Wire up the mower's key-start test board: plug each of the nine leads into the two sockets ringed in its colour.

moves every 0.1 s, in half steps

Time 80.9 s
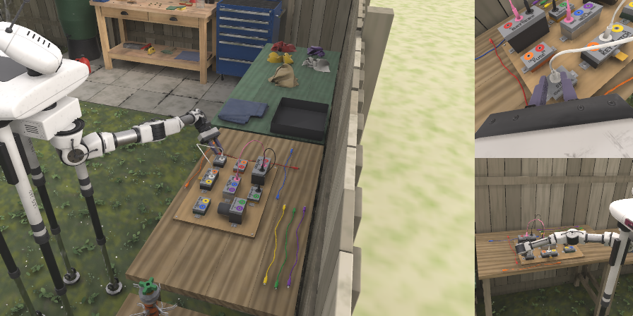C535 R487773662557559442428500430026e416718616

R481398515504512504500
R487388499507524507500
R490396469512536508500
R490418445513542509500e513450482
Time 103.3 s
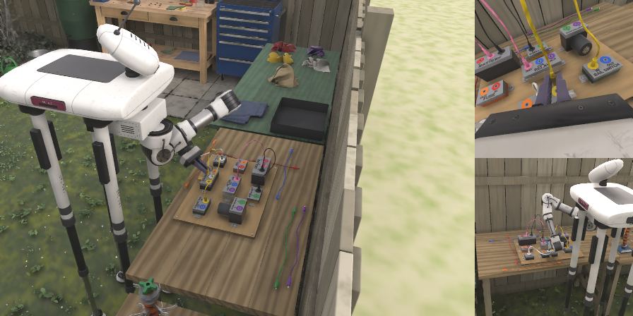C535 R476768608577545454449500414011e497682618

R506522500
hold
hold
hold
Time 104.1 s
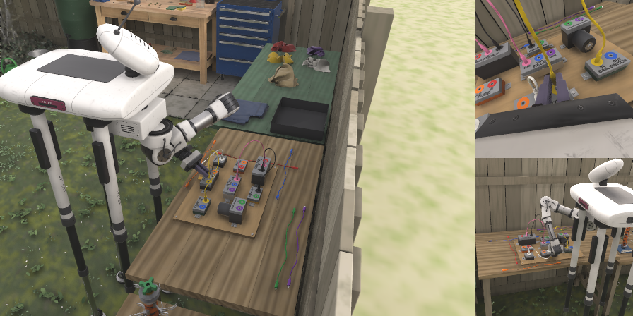C535 R477773608578543454449501414011e496687621

R500518500
R500514500
R500514500
R500518500e495504509
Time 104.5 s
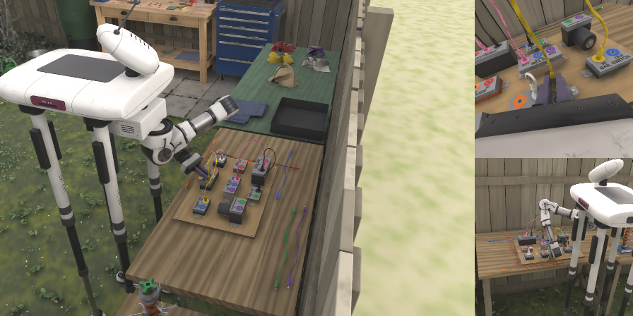C535 R477776608579540453449500414011e495691623

R503522500e488502513
R503524500e483500517
R503522500e485496514
Re491498508
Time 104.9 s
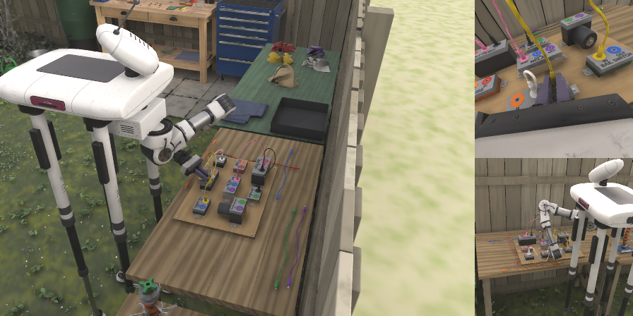C535 R477778608580538453449501414011e491691627

R503518500
hold
hold
R500508500
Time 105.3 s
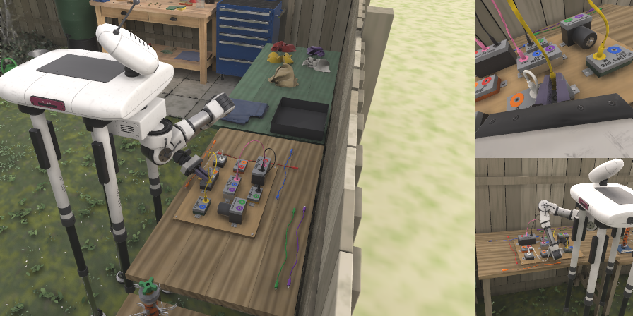C535 R477779608580537453449501414011e491690627

R500500500
R500498500
hold
hold
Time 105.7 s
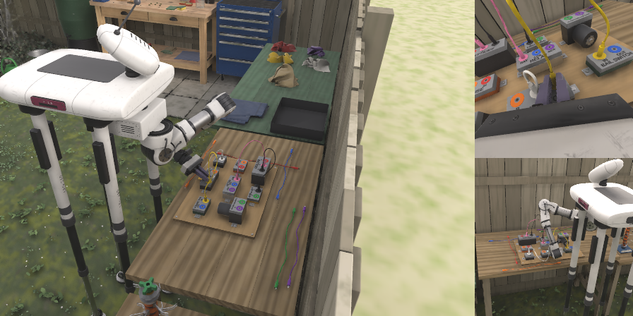C535 R477778608579540453449501414011e492689626

hold
R500498500500500500515
hold
hold
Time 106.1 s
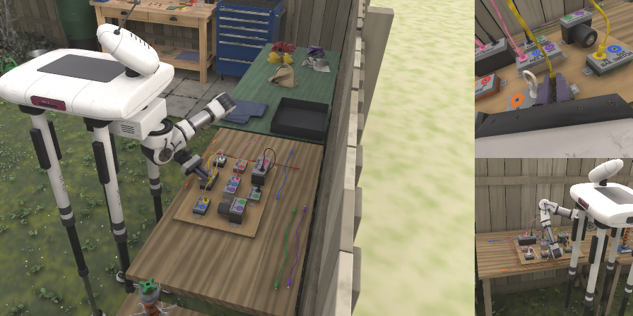C535 R477778608579540453449501414011e492689626

hold
hold
hold
R500500500
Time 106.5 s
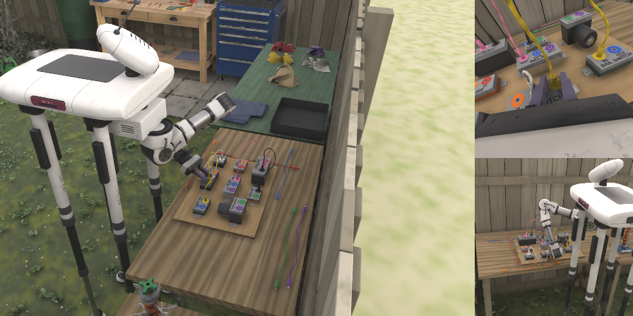C535 R477778608579540453449501414026e492689626

R489494506
R475486516
R463468523e477482517
R460448526e474464511
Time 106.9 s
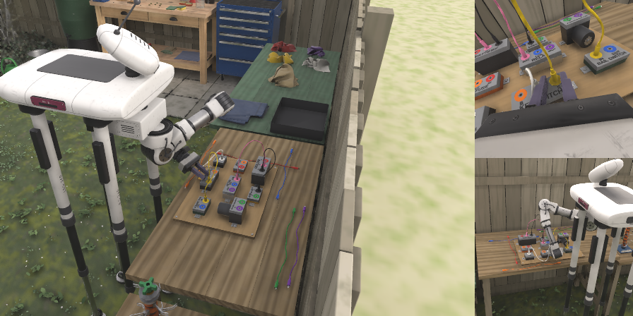C535 R472775611579540453449500414026e490688628

R455430538503500505500e477442498
R451420552508498515500e488428481
R450428571516494525500e494428471
R454448588519494533500e501442466
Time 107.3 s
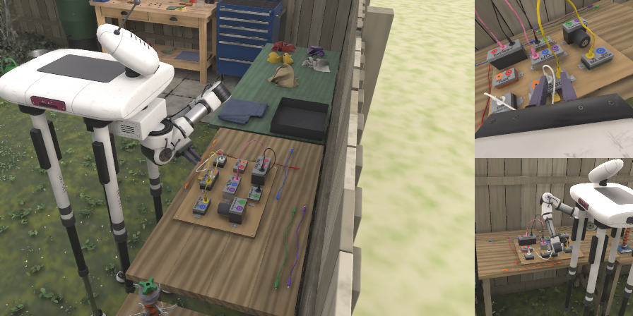C535 R462760621575550458451500413026e486674625

R466470604521492537500e514464464
R482482613521492540500e525482463
R495492616521492540500e532498464
R502498617521492540500e539518468
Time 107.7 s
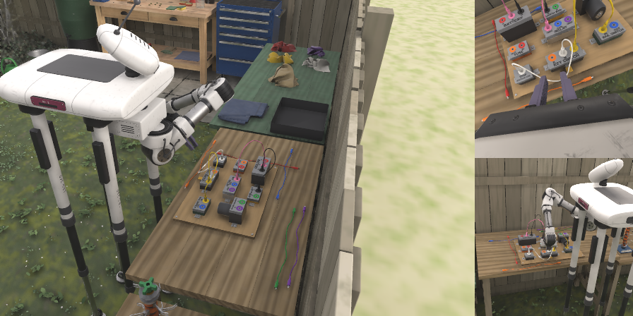C535 R457755643560574470455499411026e490669618

R512512615521492540500e554556470
R520528609522492541500e559572470
R539548594519492541500e557572463
R555564576519492541500e557570451
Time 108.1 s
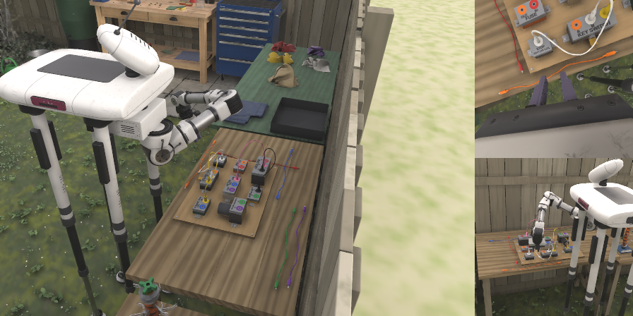C535 R460759664537591483460499408026e501681612

R567576563519492541500e559574437
R572580554519492541500e554580433
R575582551518492543500e546588436
R576582550518492543500
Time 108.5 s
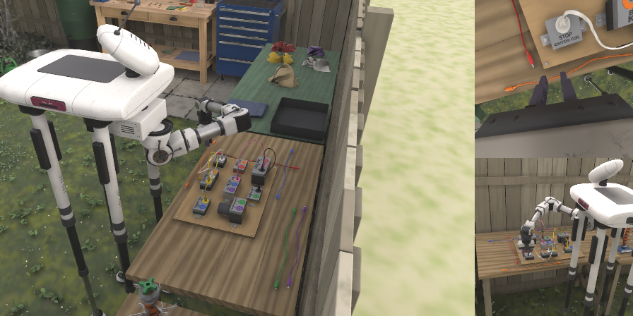C535 R474774676509600496466499406026e511697600

R569574546517492542500
R557564538517492542500
R543550527514494539500
R531536520512496532500
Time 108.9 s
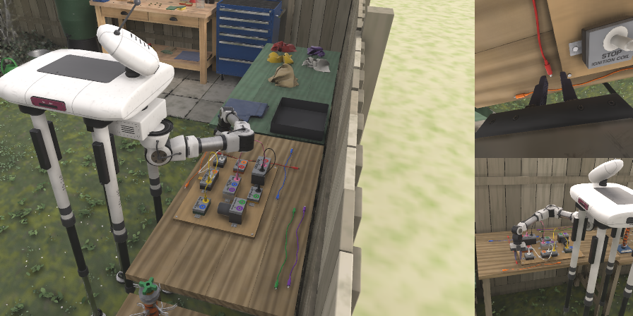C535 R486786685480598506471500404026e515715593

R518522510508496521500
hold
hold
R500500500500500500500
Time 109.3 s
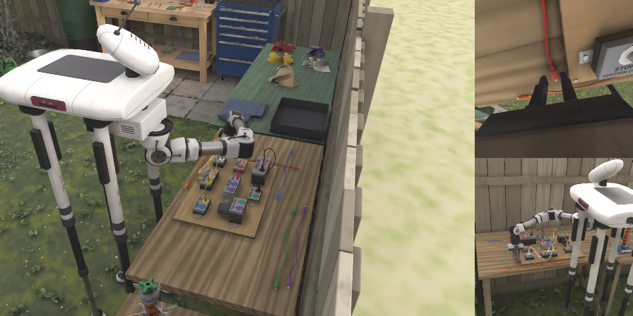C535 R489789686471595509473501404026e515721591

hold
hold
R497510500e499498504
R497524500e497506506
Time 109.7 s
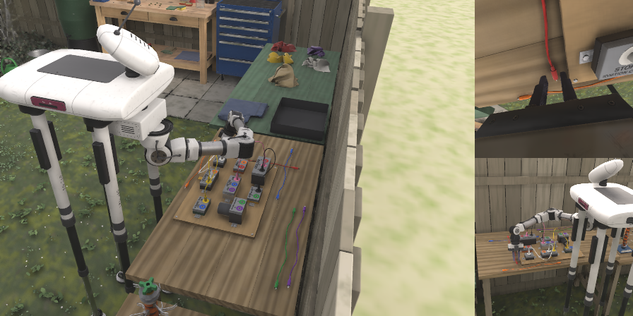C535 R489789686470595509473500404026e515721591

R497528500500502500500e497510503
R500524500500502500474
R500512500
R500506500
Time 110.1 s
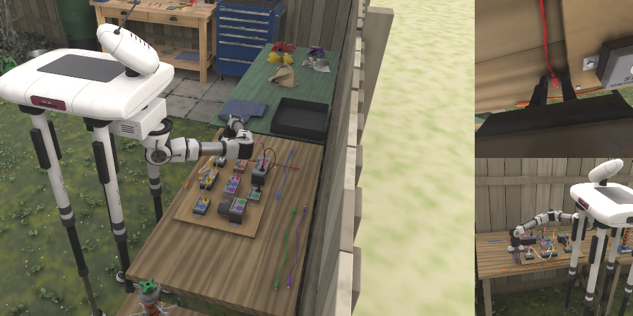C535 R489794686470595509472500404025e514722592

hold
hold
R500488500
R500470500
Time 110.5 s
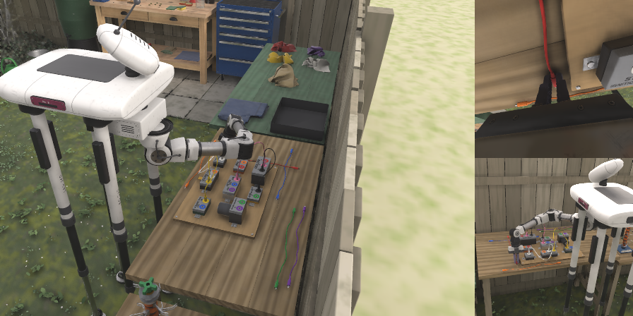C535 R488794686470595509472500404011e514722592

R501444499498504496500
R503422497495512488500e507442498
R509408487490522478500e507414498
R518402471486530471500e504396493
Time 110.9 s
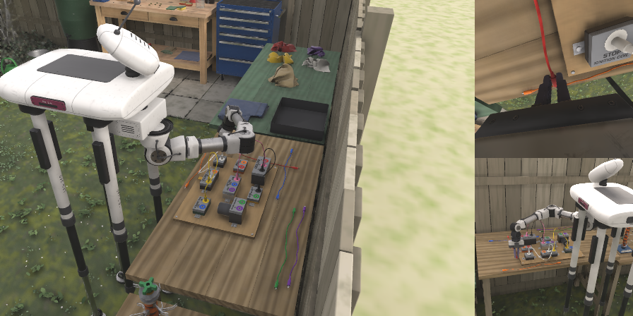C535 R489782686477597509467500406012e516711591

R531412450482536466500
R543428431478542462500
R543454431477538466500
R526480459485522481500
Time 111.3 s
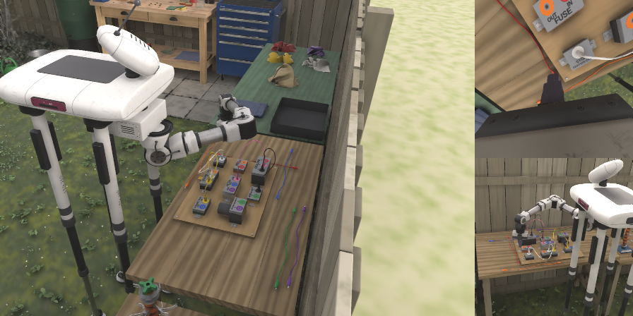C535 R497764673505600497441501420000e515693587

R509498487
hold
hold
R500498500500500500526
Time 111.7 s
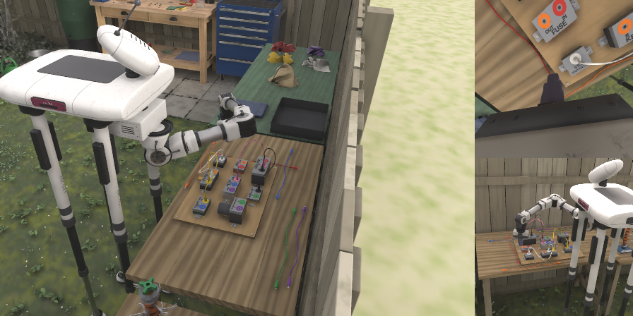C535 R498764672507600494438500421000e515692587

R500486500
R500474500
R500478500
hold
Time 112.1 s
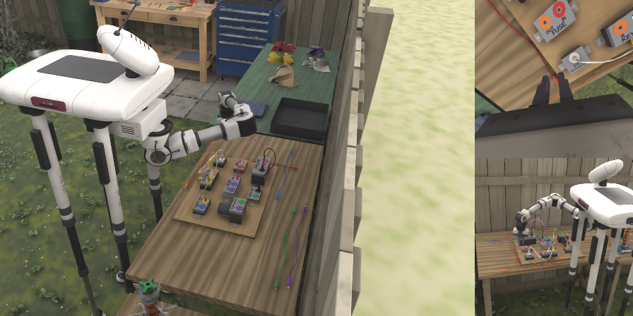C535 R498760671507600495438500421025e515690587

hold
hold
hold
hold
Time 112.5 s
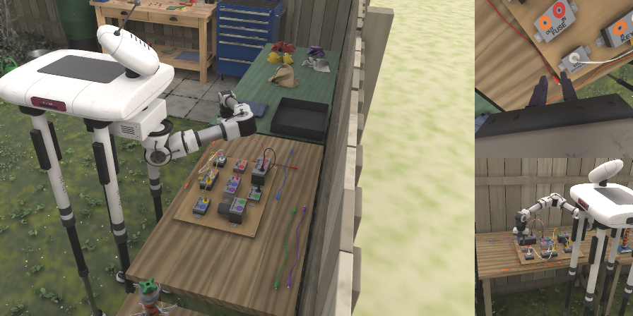C535 R498760671507600494438500421026e515690587

R489492512501500499491
R479488527503500500500
R462496546506494508500e492508533
R454514555511488515500e495526533
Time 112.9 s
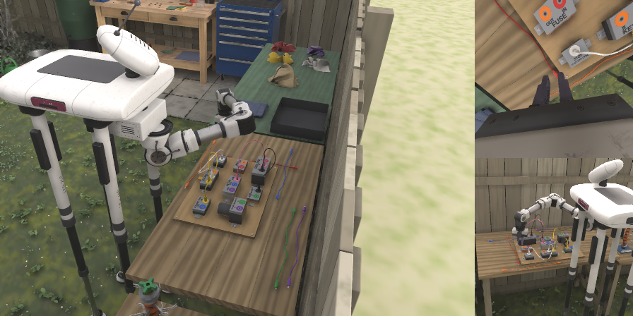C535 R494759676506600497439501421017e514691591

R459534546517484523500e505548512
R475548531520482529500e516570482
R487556518522480533500e518580471
R491560510520478534500e516584464
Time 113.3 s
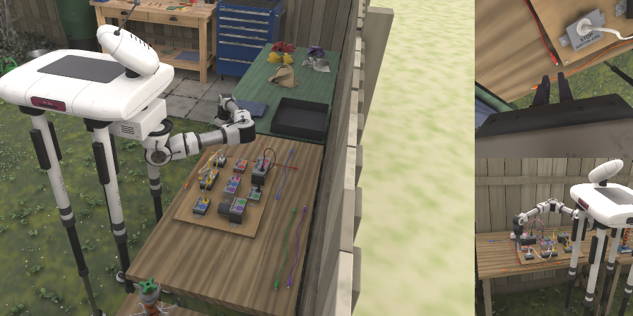C535 R487767683486599508450500414017e516703590

R495560506519478536500e510586468
R497562503518478534500e504590469
R497560503516478536500e496592480
R497560500515478535500e491584489
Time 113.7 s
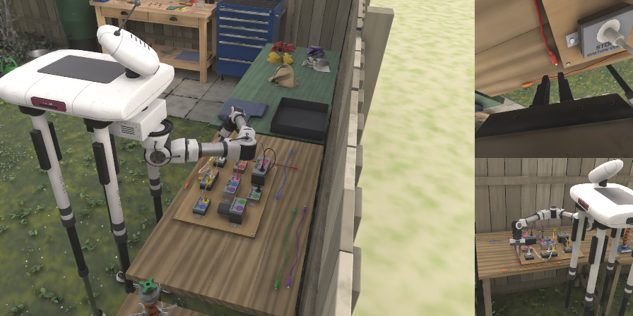C535 R487780684461591515464500407017e517721585

R497550500512482532500
R500538500508486524500
R500520500505492515500
hold
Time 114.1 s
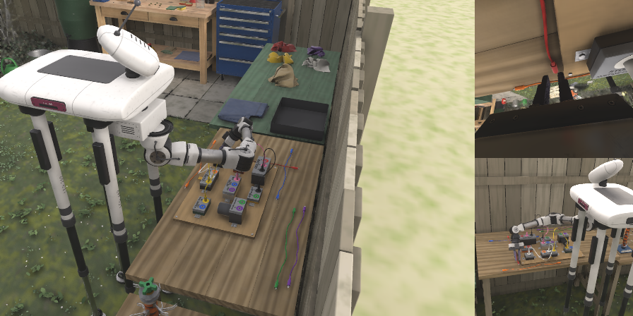C535 R487788684444581516474501404017e514732585

hold
hold
R500516500499500499500
R500532500
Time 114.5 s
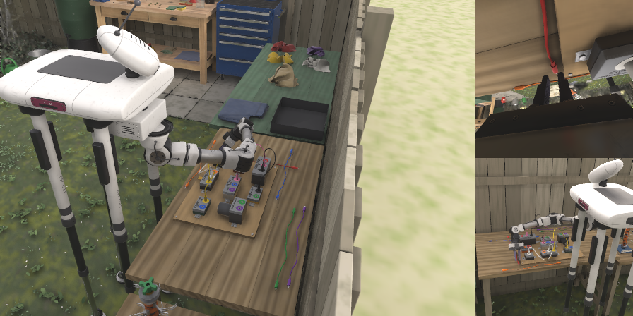C535 R487789684443581516474500404017e514733585

R500532500499500499500
R500520500501500499483
R499510501
R500504500500500500500
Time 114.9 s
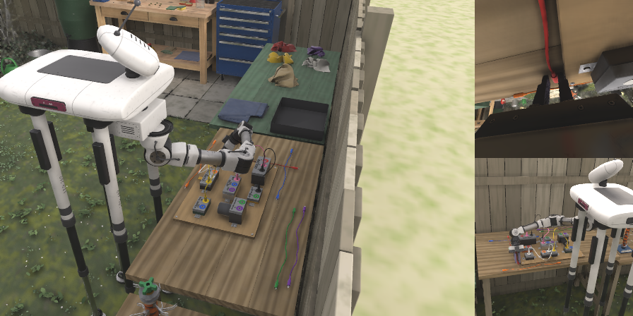C535 R486794684444581516474501403017e513736585

hold
hold
hold
R500498500
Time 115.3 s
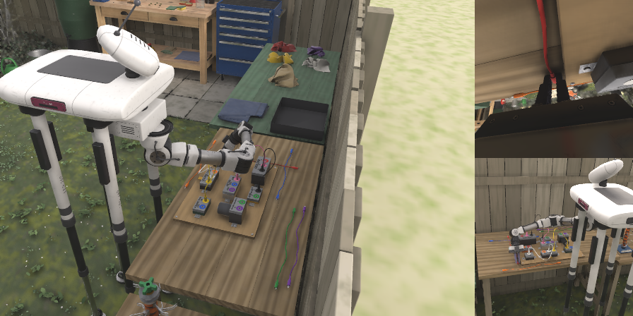C535 R487794684444581515474500403011e513736585

R500482500
R501460499500502497500e510472495
R505434494497508492500e516450485
R510422485493514483500e520436478
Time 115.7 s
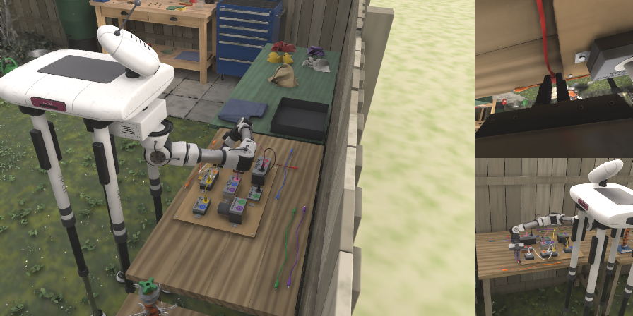C535 R487786684446583516472500404011e515731584

R520430475490522472500e521424468
R528448463485528465500e519414464
R533464454481534459500
R537472450475536456500
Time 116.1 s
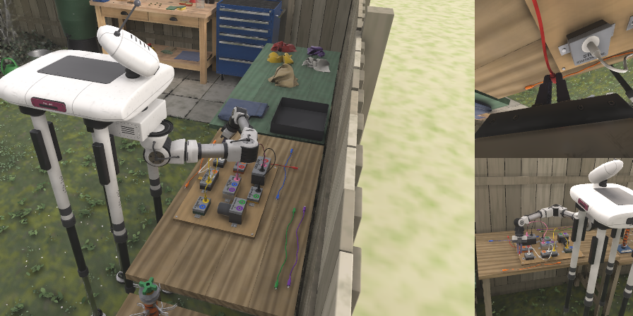C535 R492775677470594516454501411011e519714577

R538482448471538455500
R539488447466540457500e491412522
R541494445464540460500e486420533
R542496444462540461500
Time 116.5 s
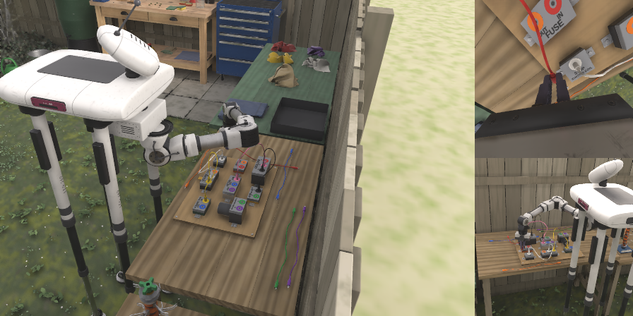C535 R500772667502600498432500427011e518696580

R539498444460540464500
R539498444457540467500
R539500444453542471500
R539500444453540474500
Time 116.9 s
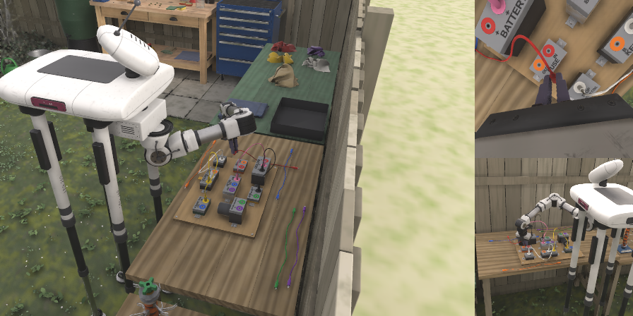C535 R507772657519594471416501446011e514690590

R539500444455536478500e484506550
R535502446459532482500e487510542
R529506456465526488500e489512533
R520510469474520493500e489510530
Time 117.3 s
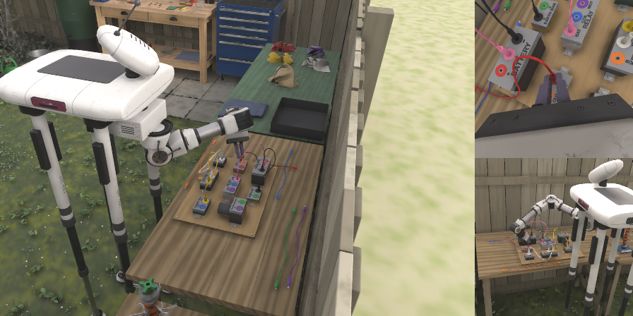C535 R515772645520575437404501471011e511692598

R510508485486512495500e493506520
Re496502510
hold
hold
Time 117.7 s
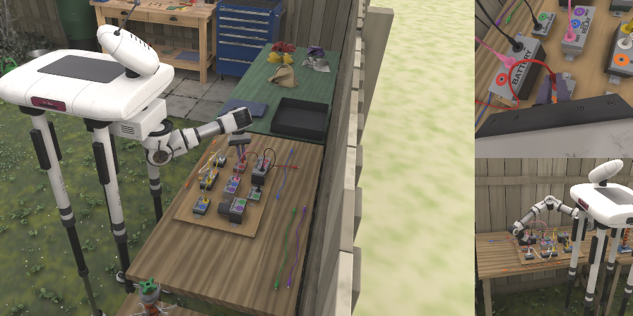C535 R517773643518571432403501476011e510693601

hold
hold
hold
R499512504486500498500
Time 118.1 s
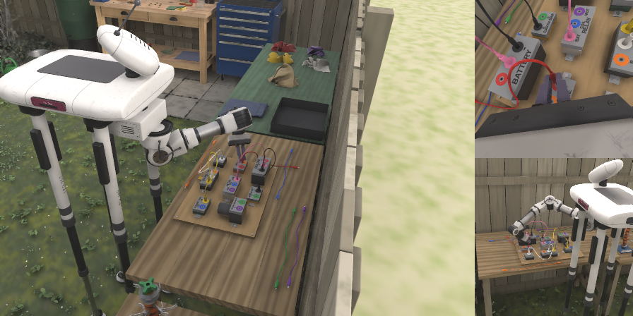C535 R517773643518571432403501476011e510693601

R498524509471500496500
R496528510476500497500
R499520504
R500514500
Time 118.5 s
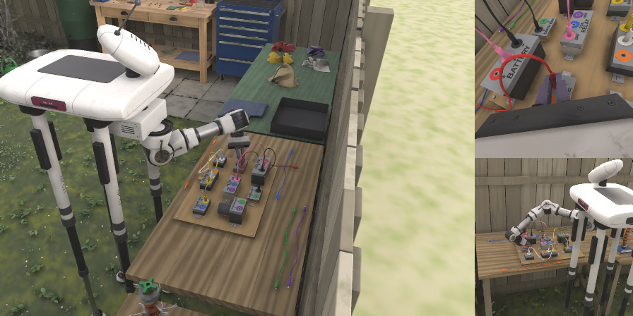C535 R516778644519560423403500476011e507700609

R500514500501498499500
R500518500
R501524499
R501526499e497508506
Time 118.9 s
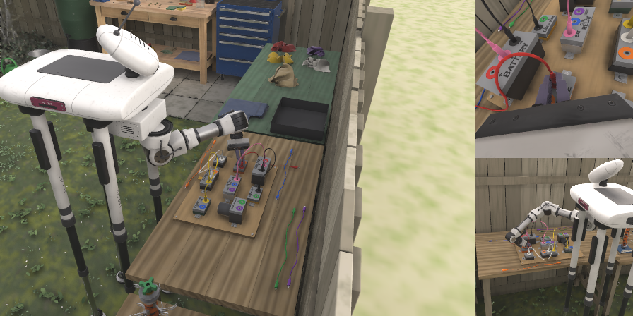C535 R516780644520560423403501475011e507702610

R501528499501500501500
hold
hold
hold
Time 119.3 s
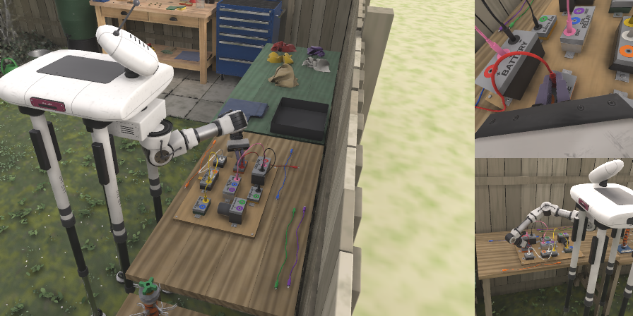C535 R516781644520558421403501475011e506702612

hold
R500508500
R500498500
R500496500
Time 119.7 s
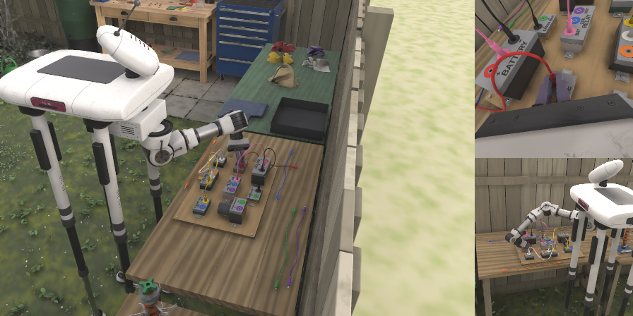C535 R516781644520559422403500475011e506702611

hold
hold
R499496501500500500515
hold
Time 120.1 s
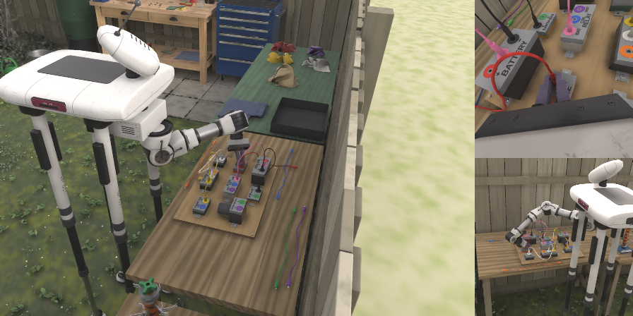C535 R516781644520561423403500475011e507701610

hold
hold
hold
hold
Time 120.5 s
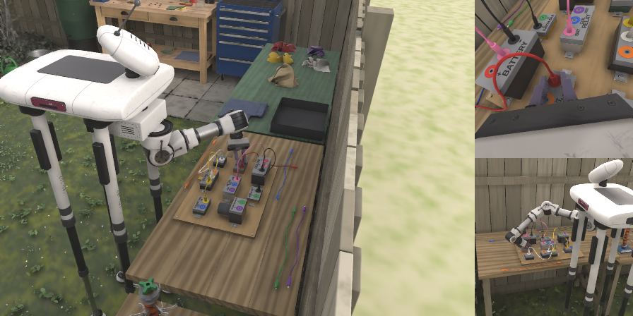C535 R516780644520561423403500475026e506701610

R499494507504500501500
R496484523513500504500
R492474536522500506500
R490470542529500507500
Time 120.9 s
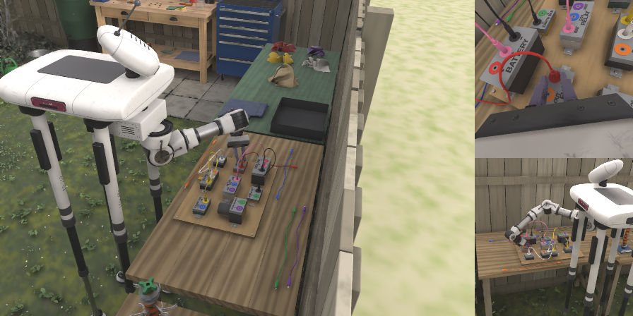C535 R515777648518567428403500475026e507699609

R492466533536500508500e515458460
R495464517544500510500e525450433
R497464506549500511500e530452409
R499468501550502513500e529460395
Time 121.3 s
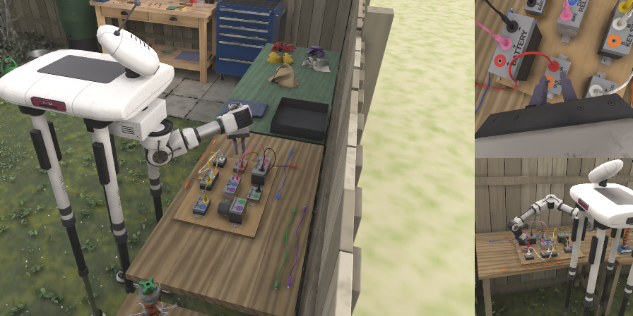C535 R514770653514586450403501475026e511690597

R500470503550500513500e526474392
R501472501550500513500e521480390
R500470500540500512500
R500460500522500506500
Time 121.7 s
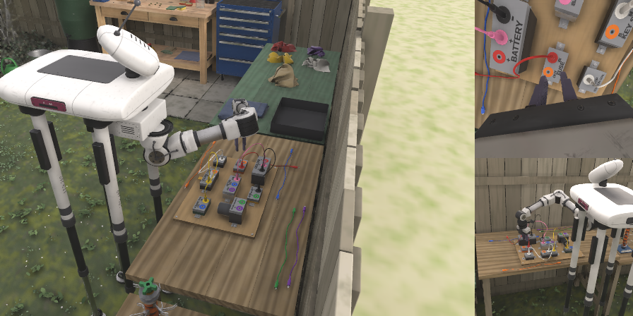C535 R514764653505598481403500475026e516685576

R507446504509506502500
R520432505506516503500
R546428503509528502500e501498474
R575438506516540501500e506510473
